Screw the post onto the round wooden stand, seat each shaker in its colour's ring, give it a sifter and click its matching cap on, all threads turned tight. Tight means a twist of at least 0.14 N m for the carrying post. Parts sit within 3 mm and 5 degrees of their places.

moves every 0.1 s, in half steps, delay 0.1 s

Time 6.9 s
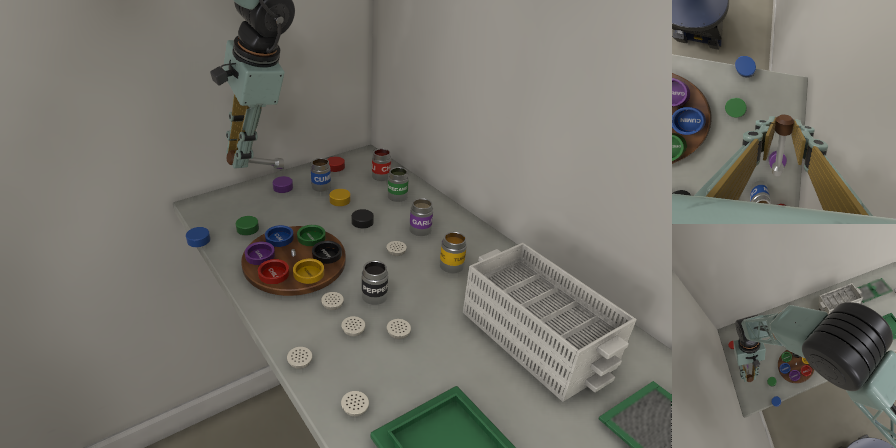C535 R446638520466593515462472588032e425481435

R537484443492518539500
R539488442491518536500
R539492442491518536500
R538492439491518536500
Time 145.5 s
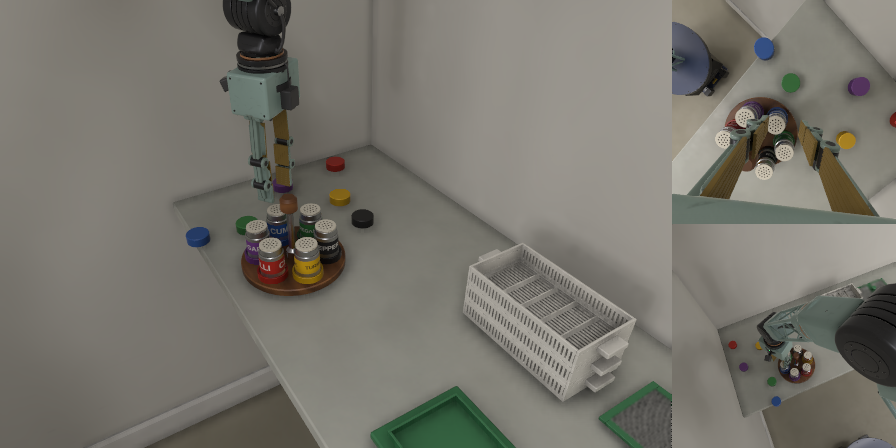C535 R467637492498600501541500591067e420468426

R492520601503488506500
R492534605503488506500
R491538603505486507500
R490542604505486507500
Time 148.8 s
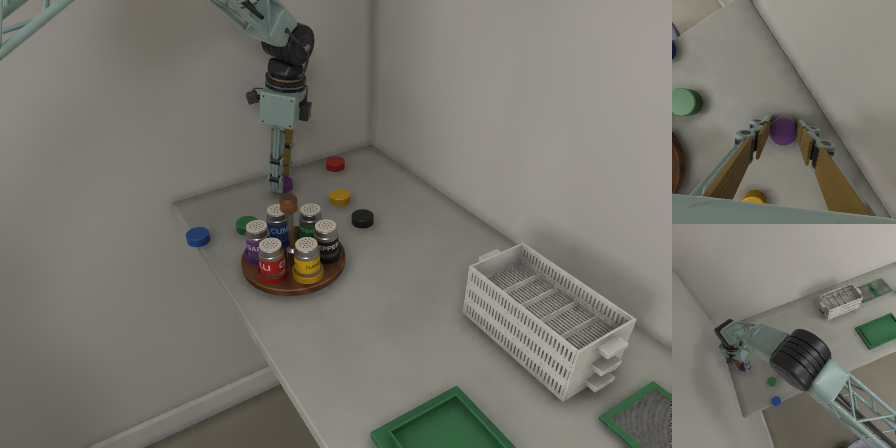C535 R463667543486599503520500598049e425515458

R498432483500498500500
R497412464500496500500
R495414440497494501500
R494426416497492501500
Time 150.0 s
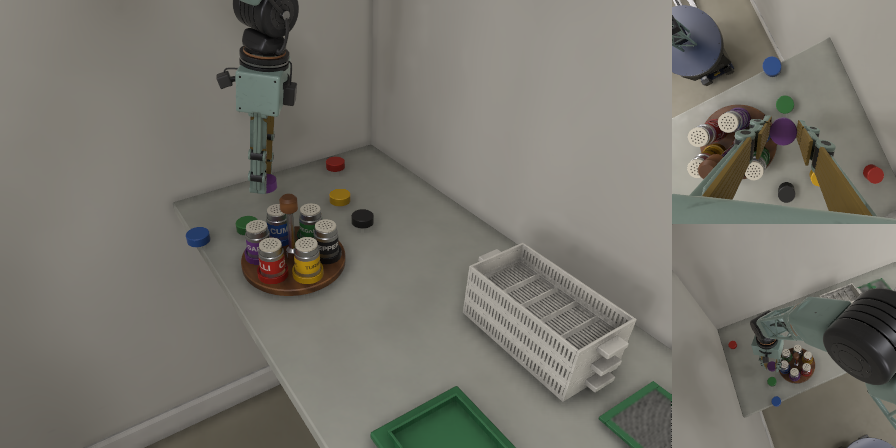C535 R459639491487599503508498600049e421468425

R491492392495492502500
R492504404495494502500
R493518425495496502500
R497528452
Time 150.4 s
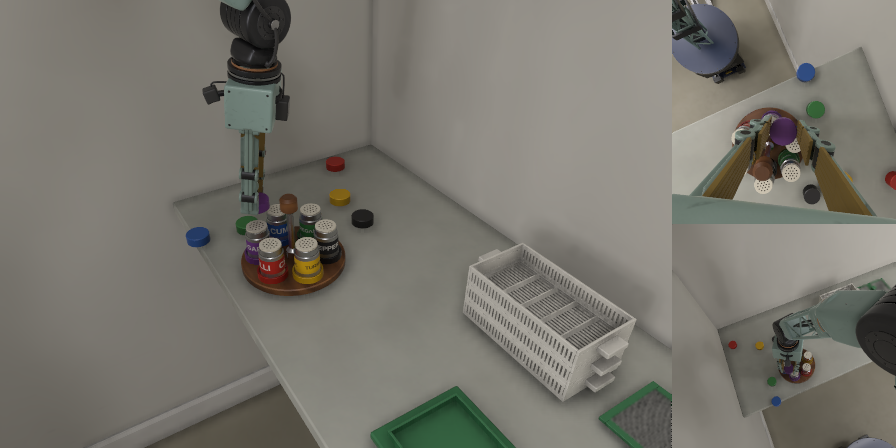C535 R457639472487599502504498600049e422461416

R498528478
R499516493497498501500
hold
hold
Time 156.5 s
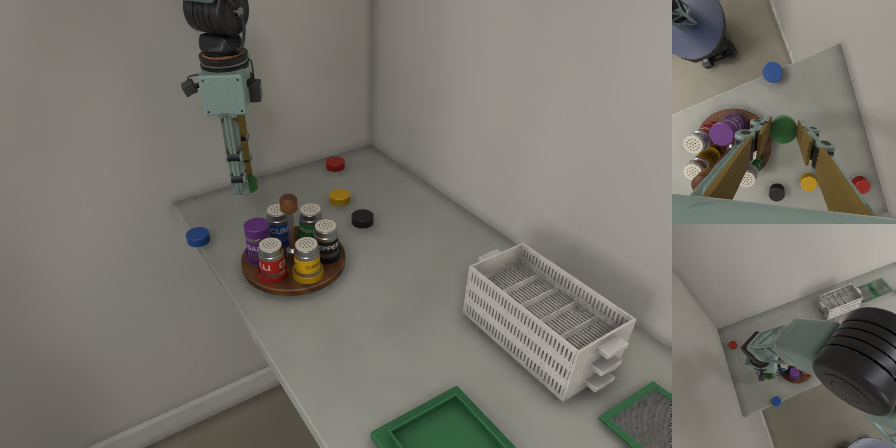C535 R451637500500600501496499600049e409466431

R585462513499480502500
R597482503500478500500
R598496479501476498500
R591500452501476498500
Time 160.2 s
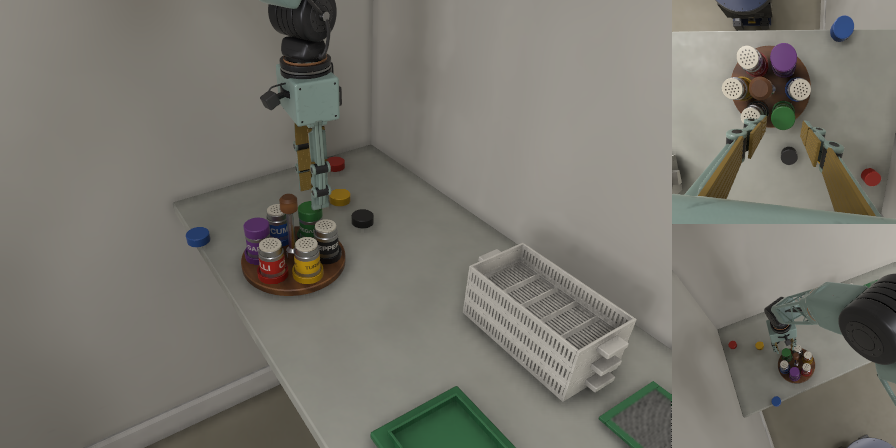C535 R489639486500600500467500594067e433474422

R578518553500524500500
R578534553501524498500
R575548551501524498500
R567558544502524497500
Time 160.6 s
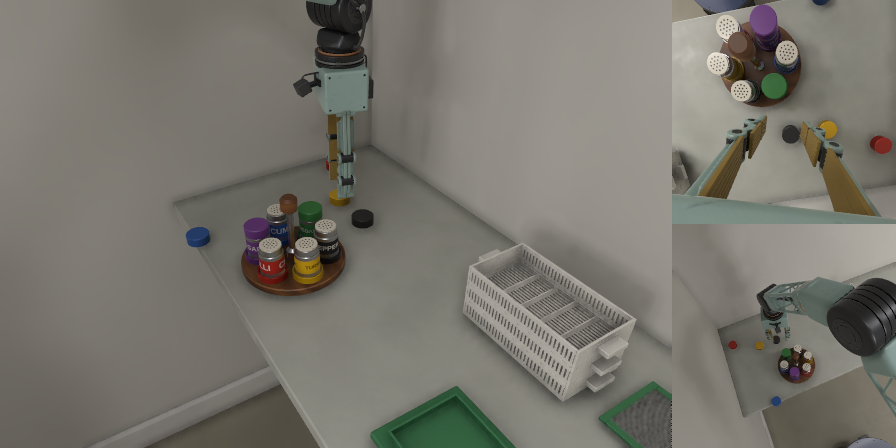C535 R505642496499600499483501599067e442490429

R552562534502522497500
R533560523503518495500
R518552512505510496500
R508542507504504497500
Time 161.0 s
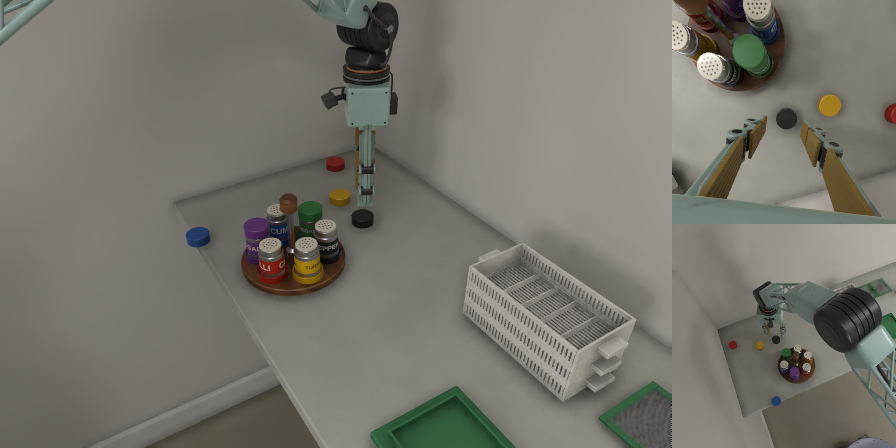C535 R514654502499600499498501600067e448504433

R503522502
hold
hold
R500500500501500498500
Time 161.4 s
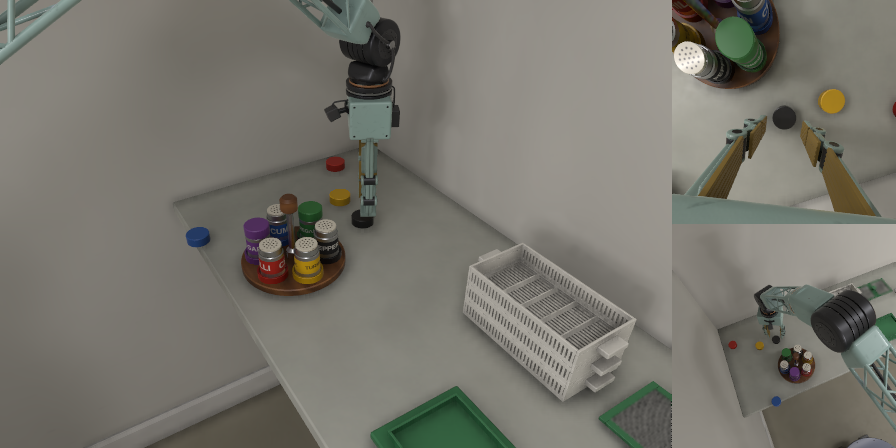C535 R515658503499600500499500600067e449505434

R500506500
R500524500
R498544499
R498550499
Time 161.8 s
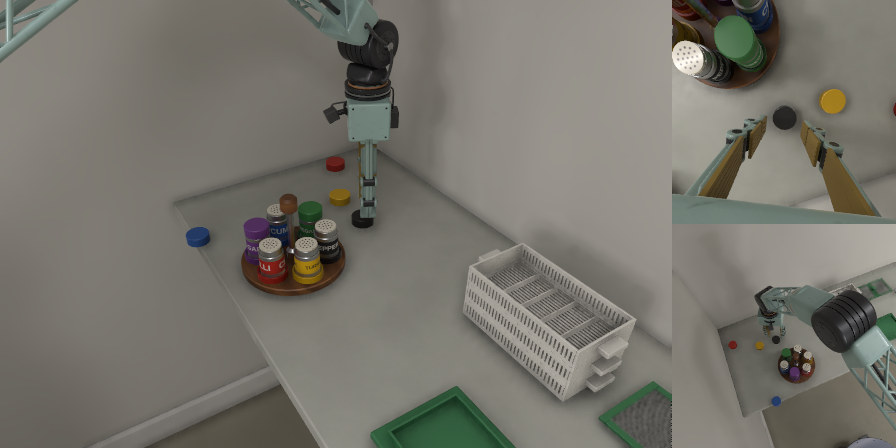C535 R515661503500600500499500600067e449507435

R500536500
R502516501
R500506500
hold
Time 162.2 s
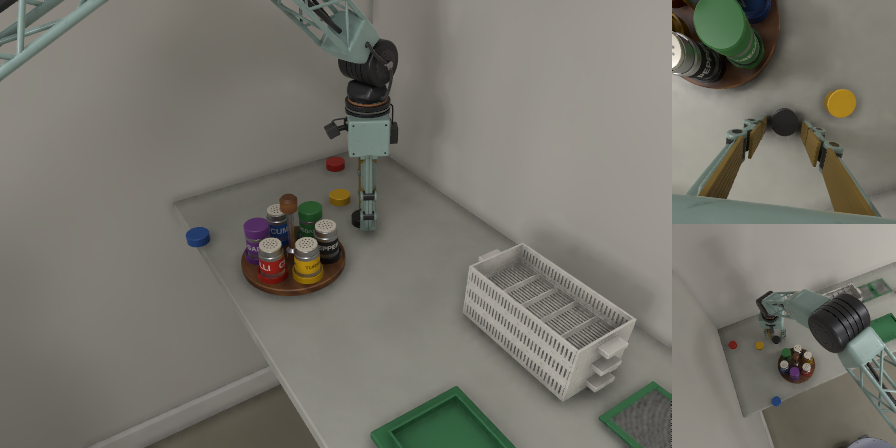C535 R515668503500600500499500600067e450510436

R498500499500500500460
R500502500500500500460
R500500500500500500460
R500500500500500500460
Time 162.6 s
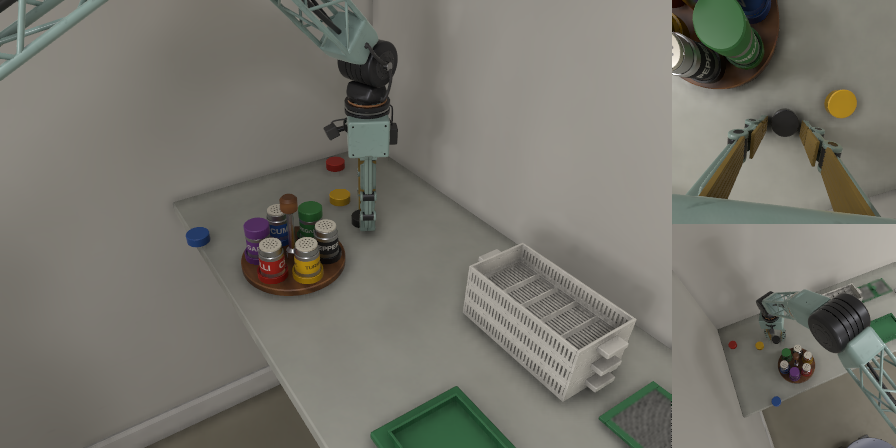C535 R515668503500600500499500600051e450510436

R500500500500500500490
R500500500500500500490
R500496500500500500490
R500474500
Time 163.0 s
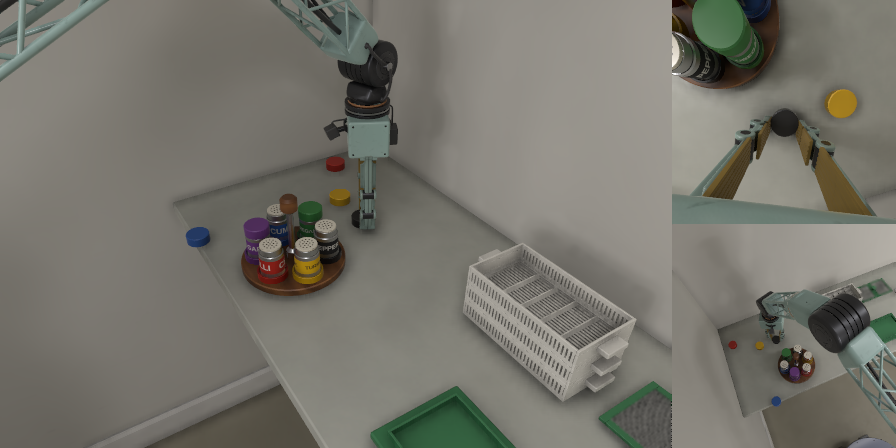C535 R515668502500600500499500600049e450510435

R498450499
R495420493500502500500
R493404484
R482402467499502502500
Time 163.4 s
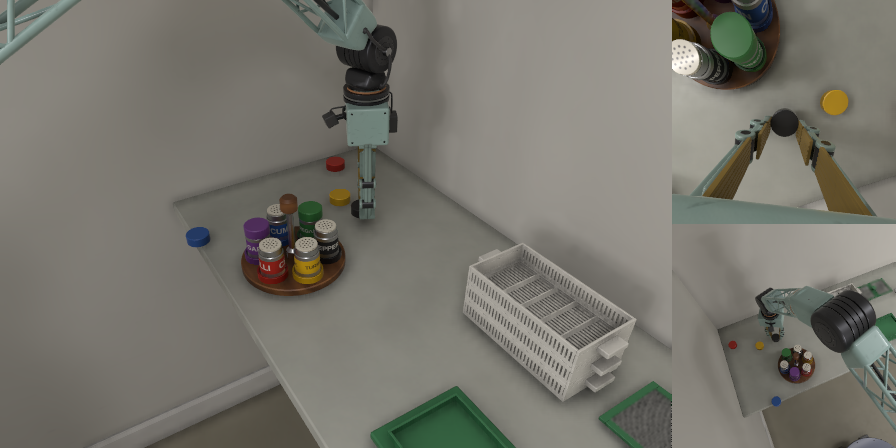C535 R514656502501600501499499600049e447499431

R473414450
R461436430496502503500
R453454416496504503500
R449474407
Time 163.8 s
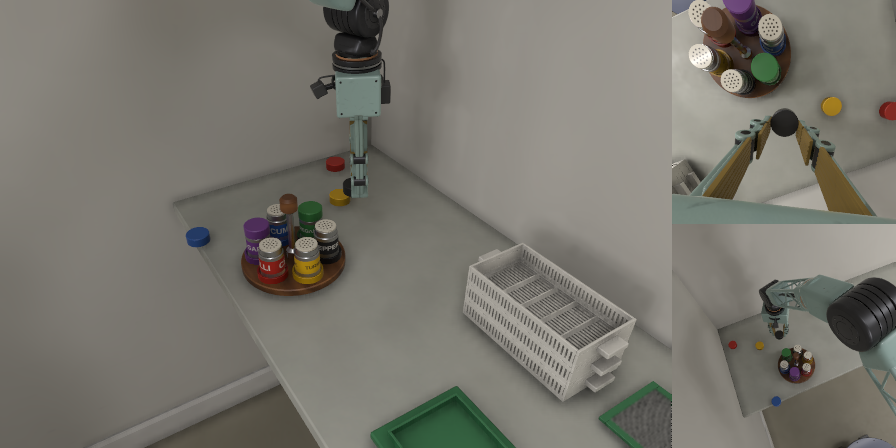C535 R508640490501600501501499600049e440481422

R449488406
R454504415495502504500
R460516428
R473526453496502503500
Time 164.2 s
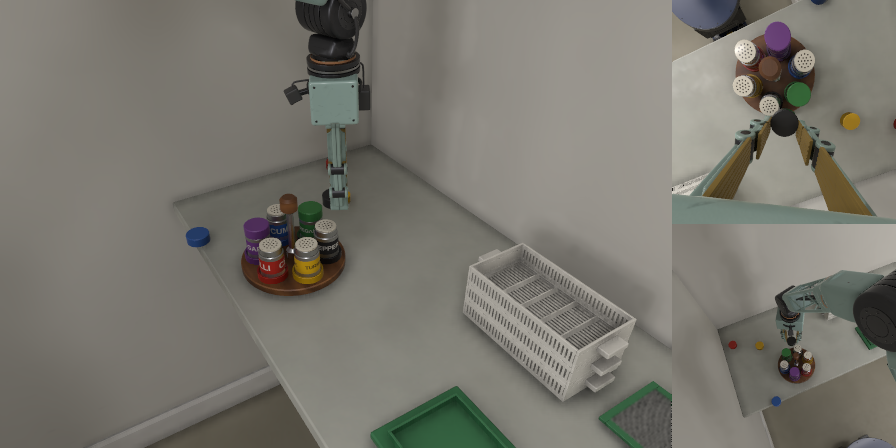C535 R498638472501600501502499600049e436469413

R485532473
R494522490
hold
hold
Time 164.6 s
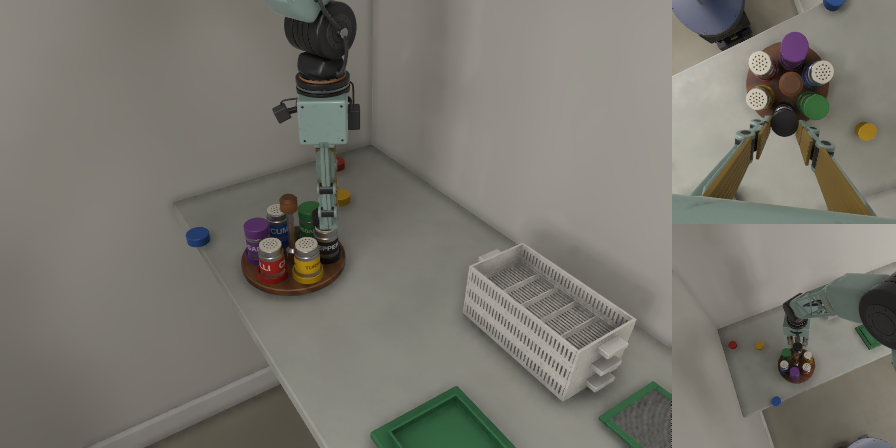C535 R495643467500600500503500600049e437470413

hold
R503512499
R503524499
R503530499
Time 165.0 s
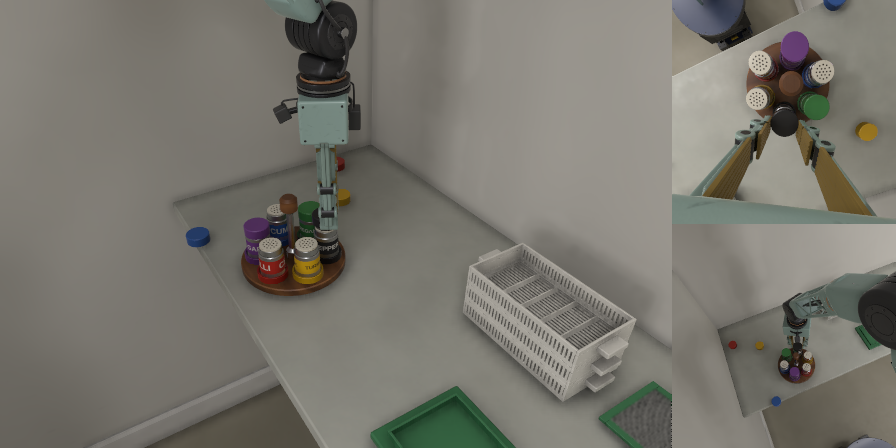C535 R495644467500600500503500600049e438472414

R500526500
R500520500
R500518500
R500516500
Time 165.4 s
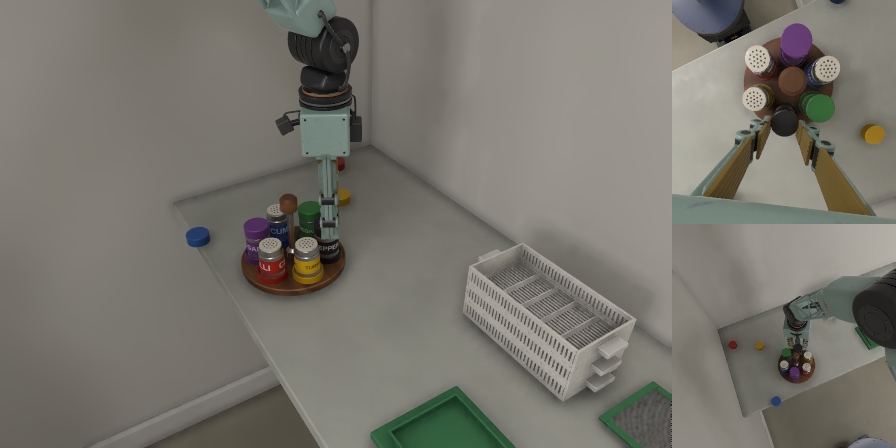C535 R495648467500600500503500600049e439474415

R500522500
R500522500
hold
hold
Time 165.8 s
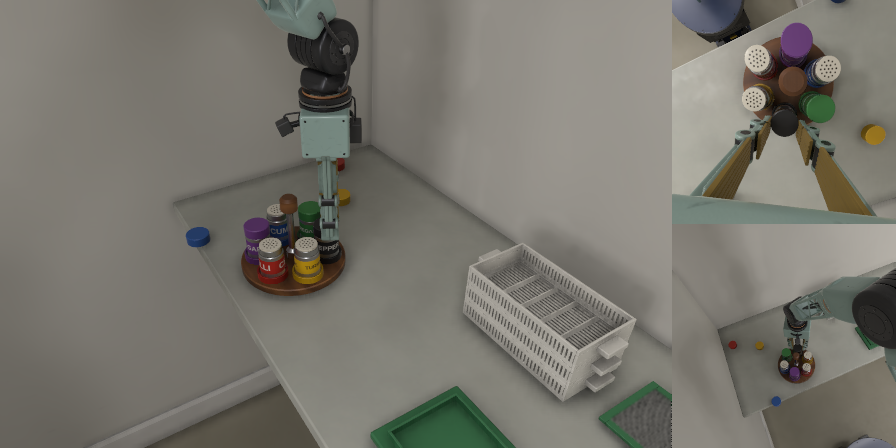C535 R495649467500600500503500600049e440474415

R500512500
R500504500500500500510
R500502500500500500508
hold
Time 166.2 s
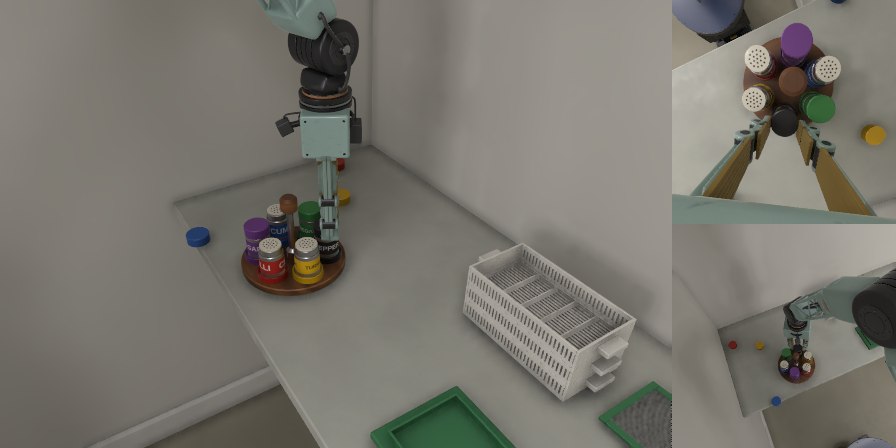C535 R495649467500600500503500600057e440474415

R500498500
R500494500
R501474503500498500500
R500450509500494500510
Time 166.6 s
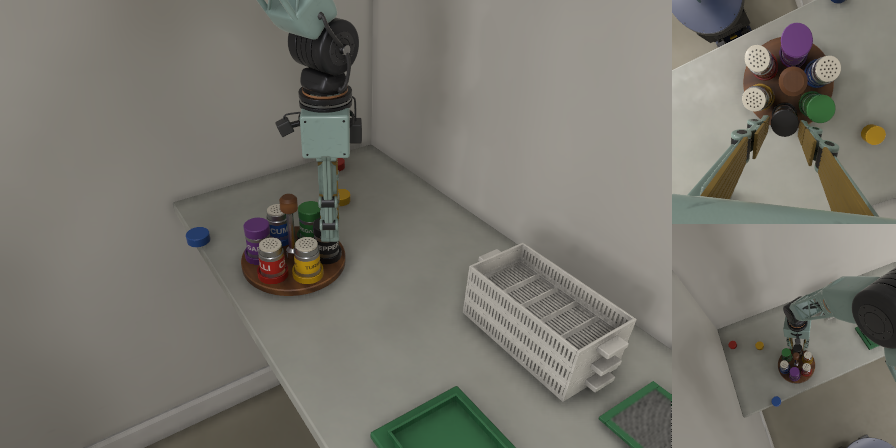C535 R495647467500600500502500600057e439473415

R502434522501484498500
R500436537499474497500
R502454558499466497500
R501472576499462497500
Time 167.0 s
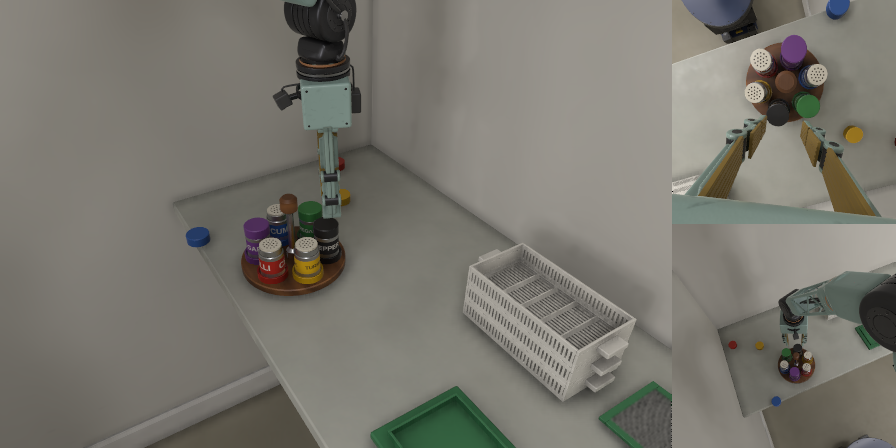C535 R495635475502600501486500599067e434468414

R503496586499462497500
R502510591502460497500
R502522591503460495500
R502526591505460496500
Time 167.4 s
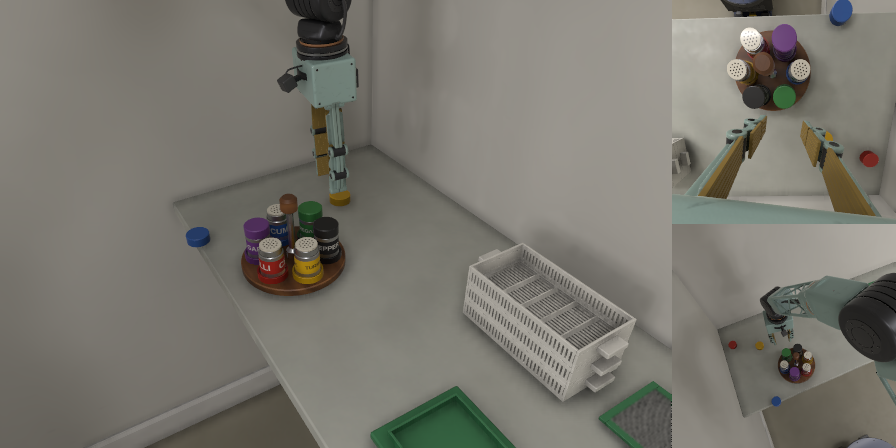C535 R496635493503600501458501591067e432476424

R501526592505460496500
R504524591505460496500
R501526592505460496500
R501526592506460497500
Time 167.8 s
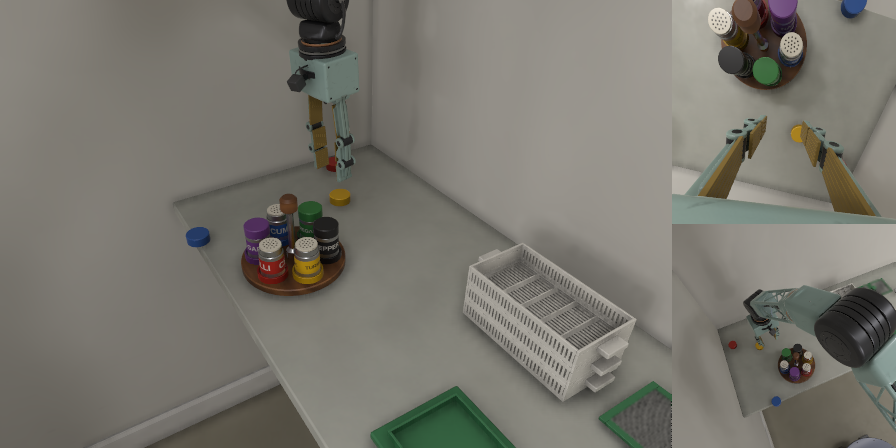C535 R496640512504600502434501575067e432487435

R501526592506460497500
R502526591506458497500
R502526591508458498500
R502526591508460498500
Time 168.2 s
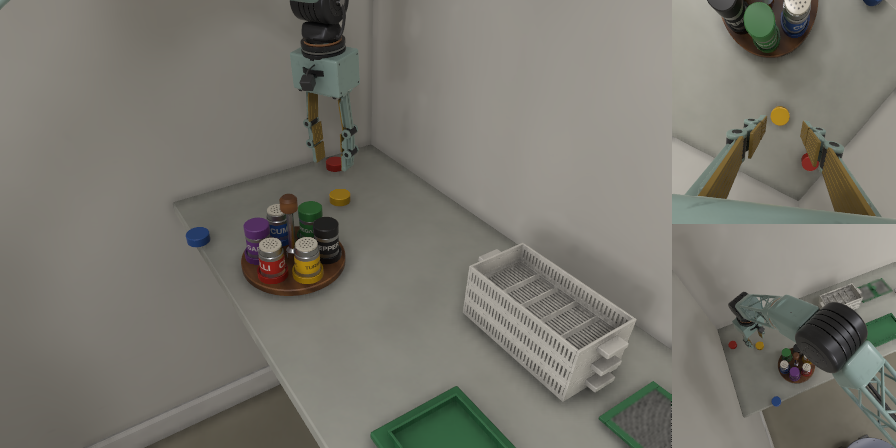C535 R497645530504600506415500552067e433500444

R501526592509460496500
R503528593509460496500
R503528589508460498500
R502530591507460499500
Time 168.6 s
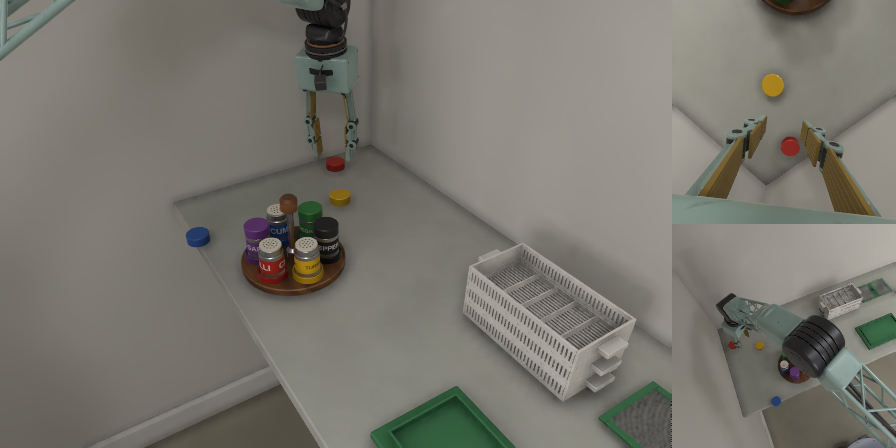C535 R497650549503599510403500526067e434516453

R502532583507464499500
R504532571508470498500
R503530552508480498500
R503530536505490498500
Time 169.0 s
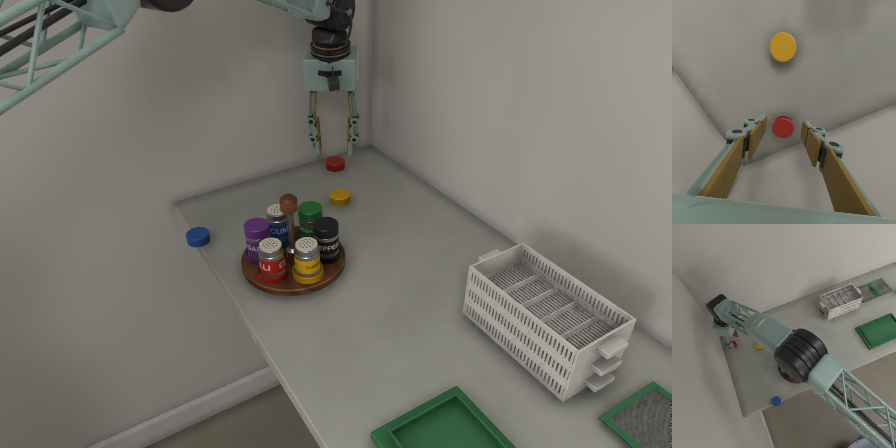C535 R497656563500599512400500504067e435536459

R502520517
hold
hold
hold
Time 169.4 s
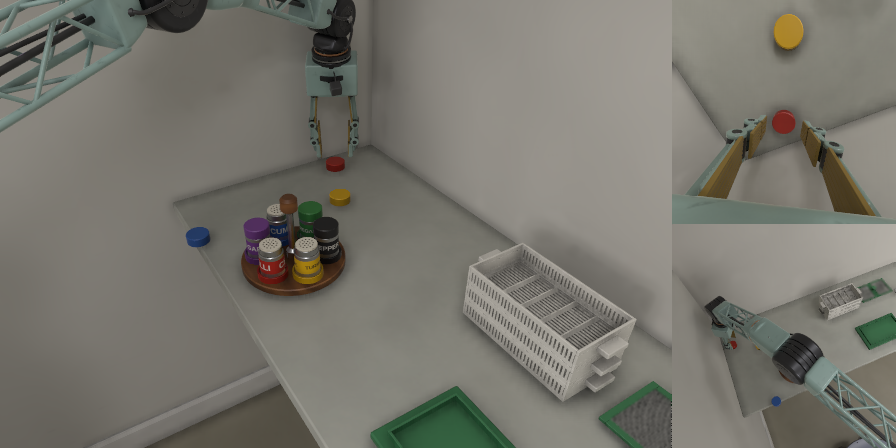C535 R498658566500599513400500503067e435539460

R500526500
R500546500
R502554501
R502538501
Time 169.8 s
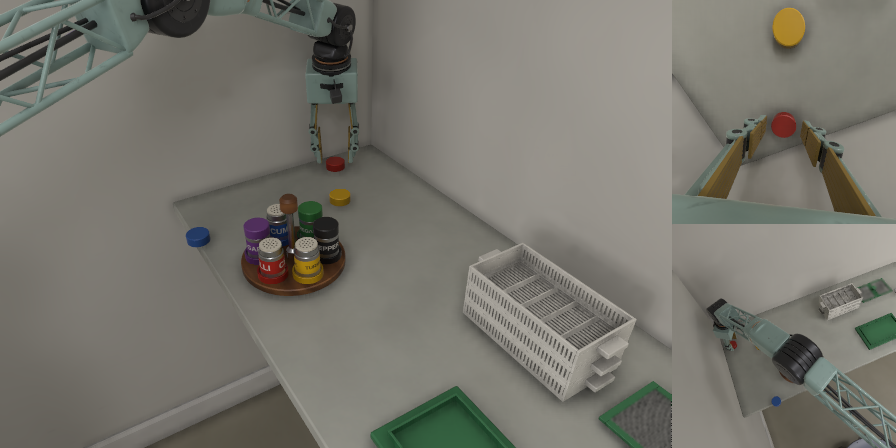C535 R498665566500599513400500503067e435544461

R500516500
hold
hold
R500500500500500500460
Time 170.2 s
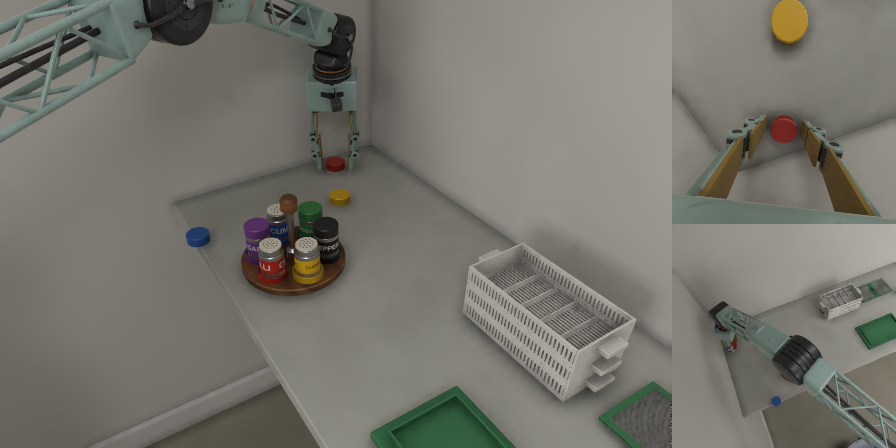C535 R498667566500599514400500503067e436544461

R500502500500500500460
R500502500500500500460
R500500500500500500460
R500500500500500500490
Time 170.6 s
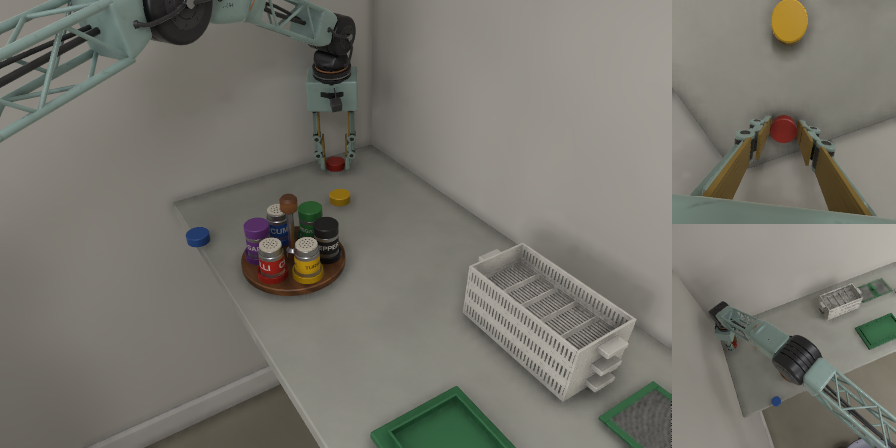C535 R498668566500599514400500503049e436545461

R500500500500500500490
R500496500500500500490
R497478489
R493456476
R488438452
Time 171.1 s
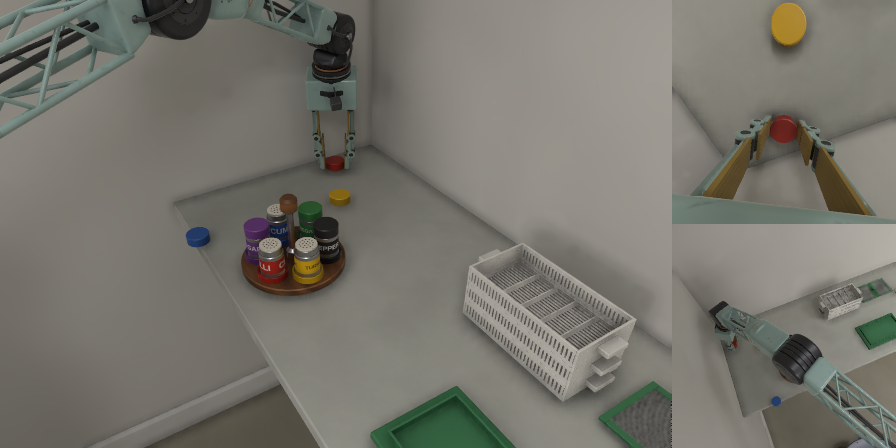C535 R497664564501599514400500503049e435538460

R482438433499498502500
R477442414
R475446406496498503500
R475452401
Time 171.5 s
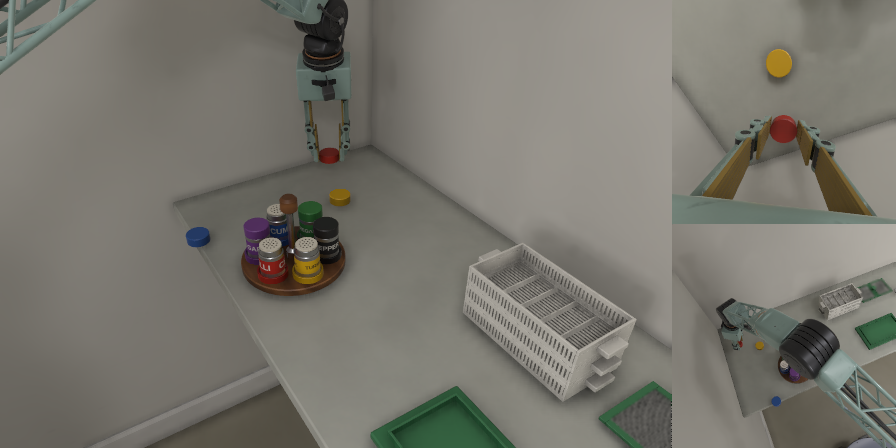C535 R493652547502599516400501502049e432510450

R473452400495498502500
R473454400494496503500
R473452400
R475454401
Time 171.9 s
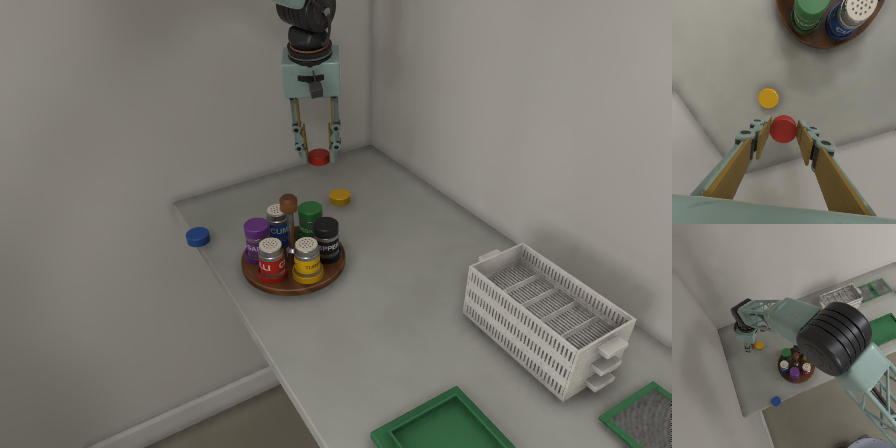C535 R487642527502599516400502500049e429488438

R473454400495498504500
R473454400
R476454400
R475454401494498503500
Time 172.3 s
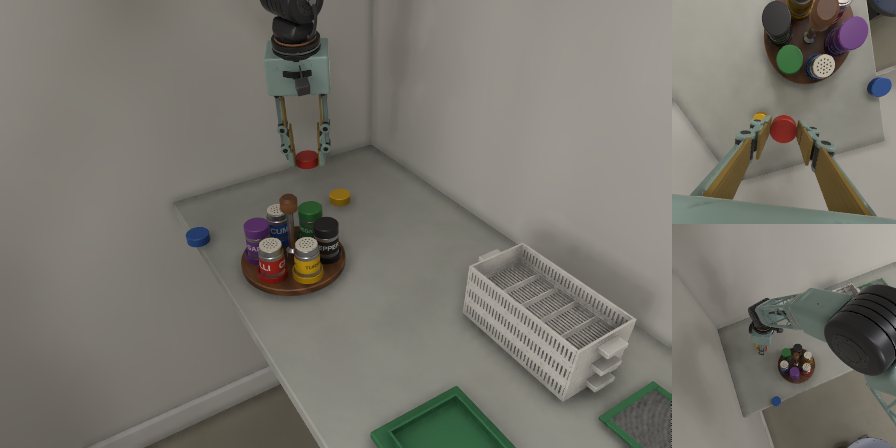C535 R482633506501599516400501500049e425470424

R474454403494496503500
R473454400
R475454401496498503500
R475456401496498503500
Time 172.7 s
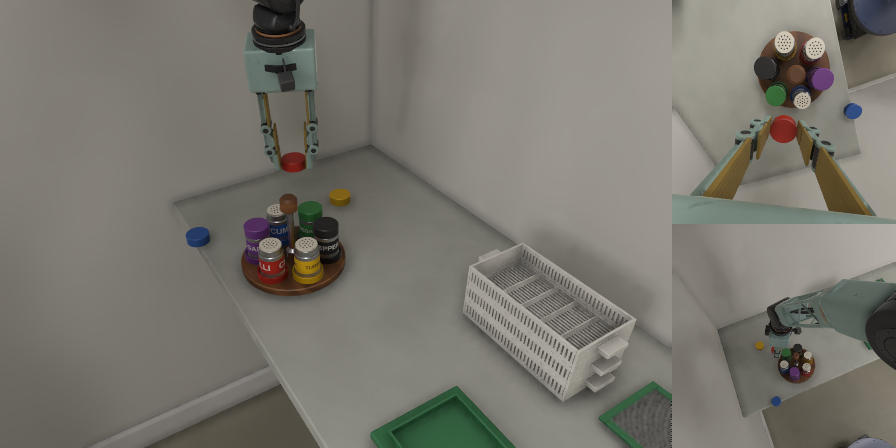C535 R476623485501599516400501498049e420456410

R475454401
R473460400495498504500
R473470400
R477496409496496503500
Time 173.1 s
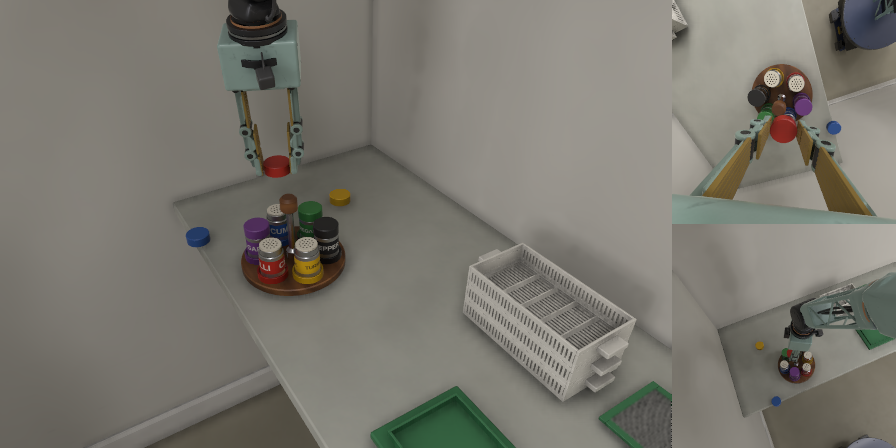C535 R470615465501599516400501497049e414444395

R481524423
R488562448
R493590467495498502500
R497600485
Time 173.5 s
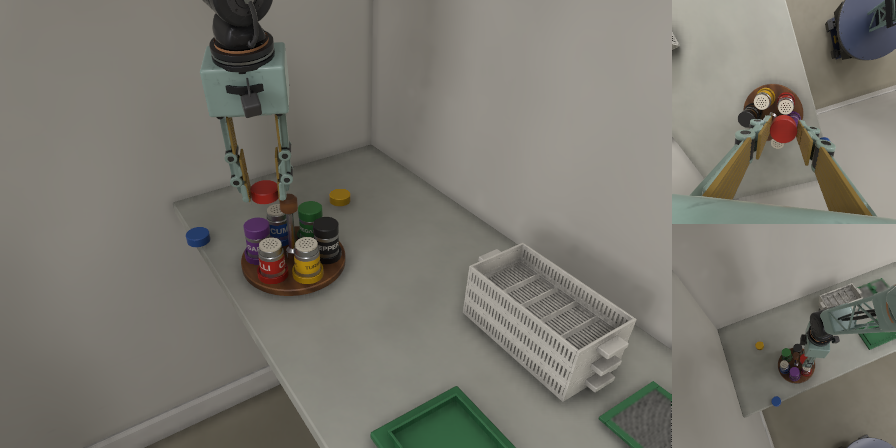C535 R467626452500599515400500495049e418445394

R500592496497498501500
R500570500
R500552500
R498526499
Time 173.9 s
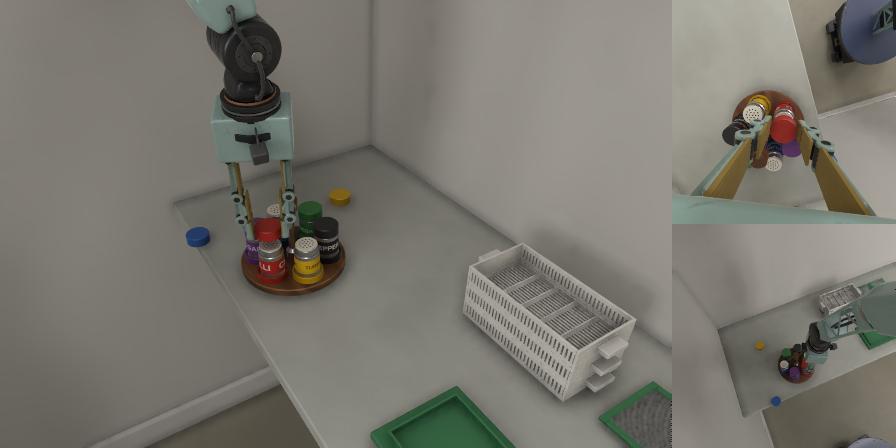C535 R467641452499599513400499494049e426454401

R500510500
R500500500
hold
hold
R500508500
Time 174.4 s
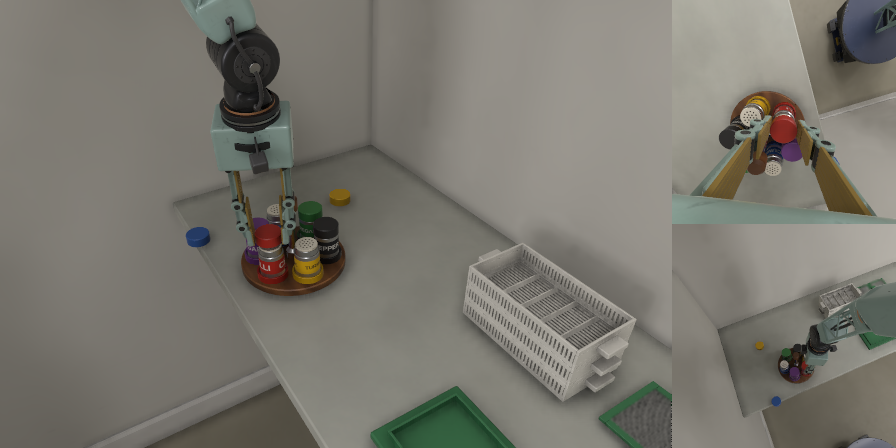C535 R467643452499599514400500494049e427455402

R500520500
R502526501
R500524500
R500522500
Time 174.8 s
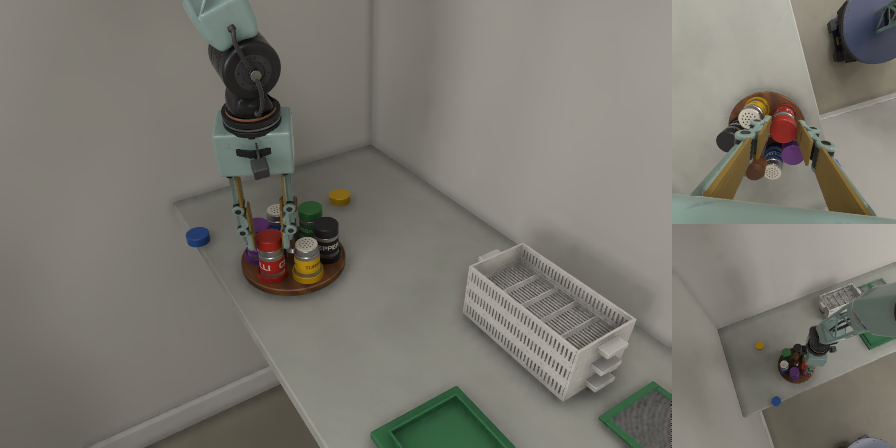C535 R467646452499599513400500494049e429458404

R500520500
R500516500
R500520500
R500520500
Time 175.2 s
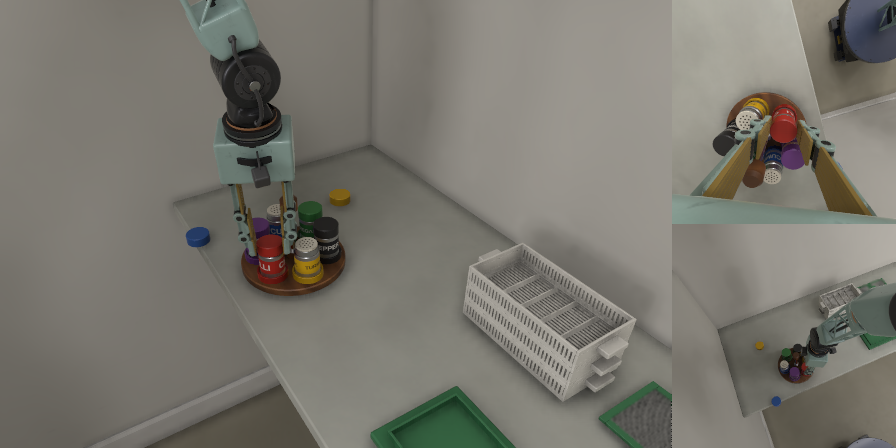C535 R467649452499599514400500494049e430459405

hold
hold
R499510502
R499502502498500499510
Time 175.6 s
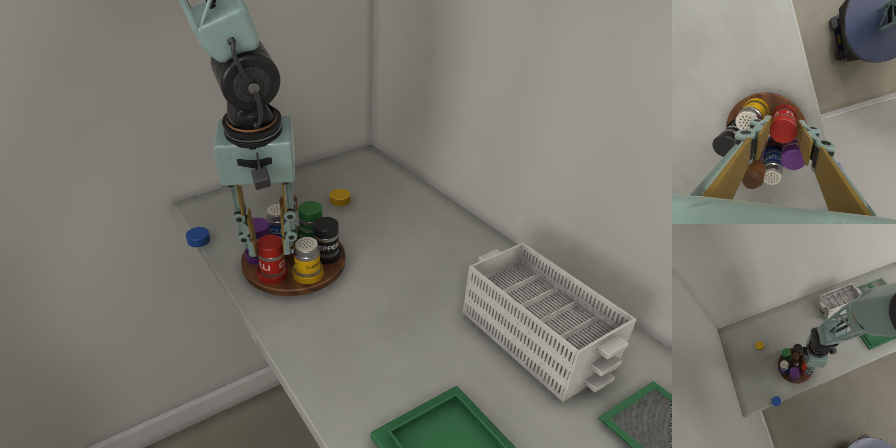C535 R467649451499599515400500494049e430459405

R499500502498500499508
hold
hold
R500494500
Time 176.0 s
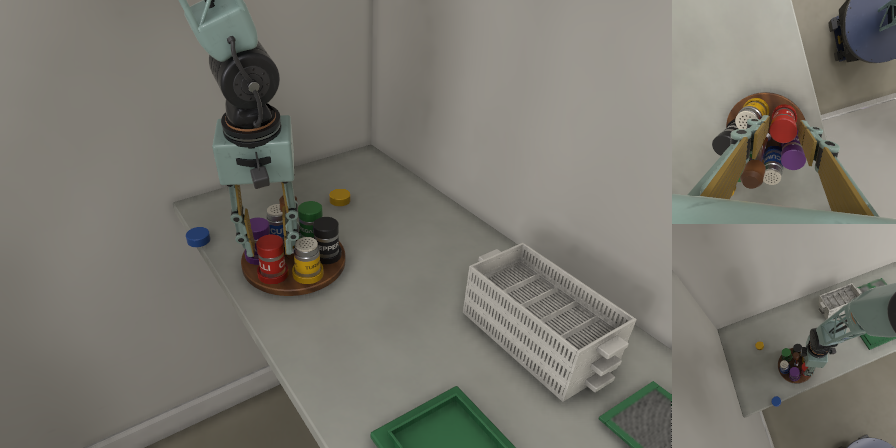C535 R467649452500599514400500494057e430459405

R498474499
R495452502500498500510
R481434505497494501500
R465434510496488500500
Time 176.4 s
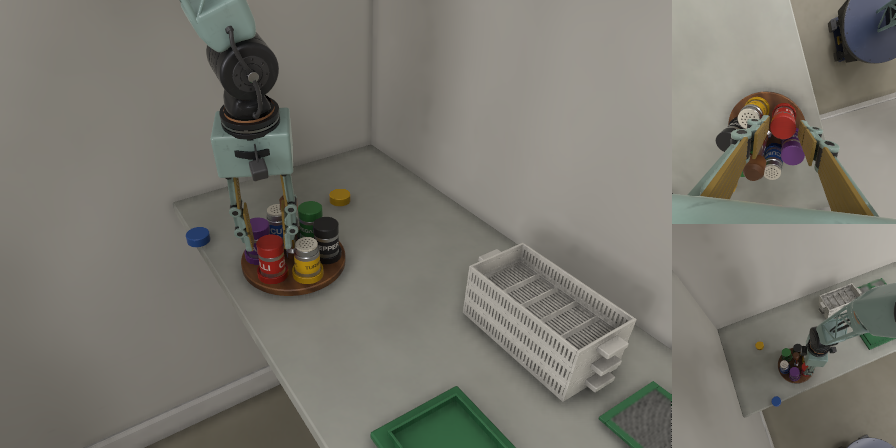C535 R466642452500599514400500493057e424453401

R444456515496486500500
R425482520496486500500
R412514527493486501500
R405530532493484501500
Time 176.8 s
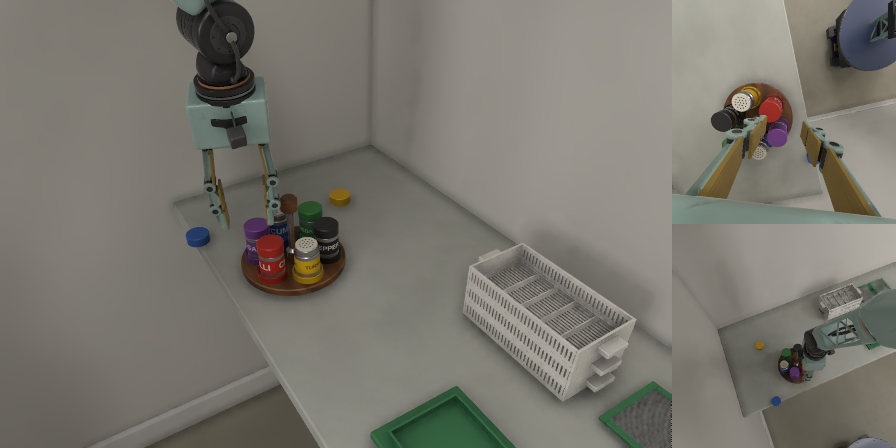C535 R454635455499599511401501484067e413448404

R409540544493482501500
R415542554495482502500
R426544567495484502500
R439542576496484500500
